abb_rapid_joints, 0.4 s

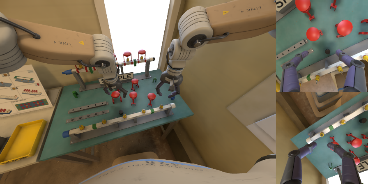R joints 122 23 -116 107 -69 24 107, 380 -201 212, -1 1 -100, 44 90 0, 30, tips 0 -23 146, 0 23 146. L joints 114 -7 -123 78 -59 19 -113, 462 63 163, 19 2 -98, -32 -94 -8, 78, tips 0 47 146, 0 -47 147. Torso joints 540. Base. Camera 97 -13 587, 65 -10 -75, -15 -99 0
T_ROB_R: MoveAbsJ [122.0,23.3,-116.3,107.0,-68.9,23.6,107.3], vmax, fine, tool0;
T_ROB_R: g_MoveTo 29.6;
T_ROB_R: Set_thumb [0.0,-23.4,146.3];
T_ROB_R: Set_index [0.0,22.8,146.1];
T_ROB_L: MoveAbsJ [114.0,-6.9,-123.2,77.9,-59.0,18.8,-112.8], vmax, fine, tool0;
T_ROB_L: g_MoveTo 77.8;
T_ROB_L: Set_thumb [0.0,47.4,146.0];
T_ROB_L: Set_index [0.0,-46.9,146.5];
Set_torso [540.1];
Set_base [0.0,0.0,0.0];

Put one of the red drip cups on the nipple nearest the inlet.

T_ROB_R: MoveAbsJ [122.0,23.4,-116.2,107.1,-69.0,23.6,107.3], vmax, fine, tool0;
T_ROB_R: Set_index [0.0,22.9,146.1];
T_ROB_L: MoveAbsJ [106.3,-7.2,-125.3,66.1,-58.2,10.8,-99.6], vmax, fine, tool0;
T_ROB_L: g_MoveTo 78.1;
T_ROB_L: Set_thumb [0.0,47.2,146.0];
T_ROB_L: Set_index [0.0,-47.3,146.5];
